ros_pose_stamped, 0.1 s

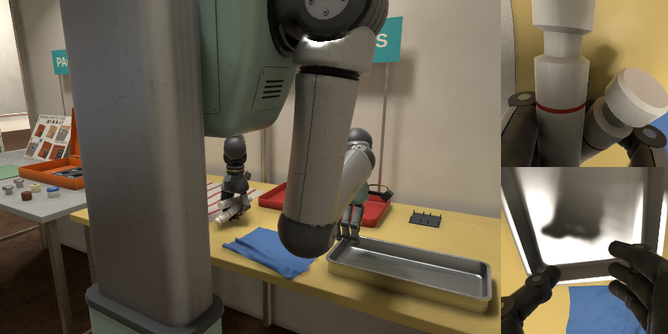R 407 -168 884, 0 0 -100, -100 3 0, 47, tips 0 -33 145, 23 32 146, 0 32 146, -23 32 147. L 466 244 829, 0 2 -100, 0 -100 -2, 0, tips 0 8 141, 23 -4 144, 0 -6 145, -23 -5 144. Base. Camera -464 -425 1281, 81 53 -24, 54 -84 -2
right_pose: {position: {x: 0.4066, y: -0.1683, z: 0.8836}, orientation: {x: 0.696, y: -0.718, z: 0.001, w: 0.001}}
right_gripper: {position: 0.0475}
right_thumb: {thumb_x: 0.0000, thumb_y: -0.0334, thumb_z: 0.1448}
right_index: {index_x: 0.0230, index_y: 0.0323, index_z: 0.1463}
right_middle: {middle_x: 0.0000, middle_y: 0.0318, middle_z: 0.1465}
right_ring: {ring_x: -0.0230, ring_y: 0.0323, ring_z: 0.1465}
left_pose: {position: {x: 0.4658, y: 0.2442, z: 0.8287}, orientation: {x: -1.000, y: -0.001, z: 0.002, w: 0.009}}
left_gripper: {position: 0.0000}
left_thumb: {thumb_x: 0.0000, thumb_y: 0.0076, thumb_z: 0.1414}
left_index: {index_x: 0.0230, index_y: -0.0042, index_z: 0.1441}
left_middle: {middle_x: 0.0000, middle_y: -0.0062, middle_z: 0.1449}
left_ring: {ring_x: -0.0230, ring_y: -0.0053, ring_z: 0.1445}
base: {forward: 0.0000, left: 0.0000, turn_left: 0.000}

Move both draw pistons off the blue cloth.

right_pose: {position: {x: 0.4064, y: -0.1685, z: 0.8835}, orientation: {x: 0.696, y: -0.718, z: 0.001, w: 0.000}}
right_gripper: {position: 0.0479}
right_thumb: {thumb_x: 0.0000, thumb_y: -0.0338, thumb_z: 0.1449}
right_index: {index_x: 0.0230, index_y: 0.0324, index_z: 0.1464}
right_ring: {ring_x: -0.0230, ring_y: 0.0322, ring_z: 0.1466}
left_pose: {position: {x: 0.4658, y: 0.2440, z: 0.8227}, orientation: {x: -1.000, y: -0.001, z: 0.001, w: 0.010}}
left_thumb: {thumb_x: 0.0000, thumb_y: -0.0038, thumb_z: 0.1359}
left_index: {index_x: 0.0230, index_y: -0.0029, index_z: 0.1431}
left_middle: {middle_x: 0.0000, middle_y: -0.0003, middle_z: 0.1426}
left_ring: {ring_x: -0.0230, ring_y: -0.0018, ring_z: 0.1434}
base: {forward: 0.0001, left: 0.0000, turn_left: 0.000}
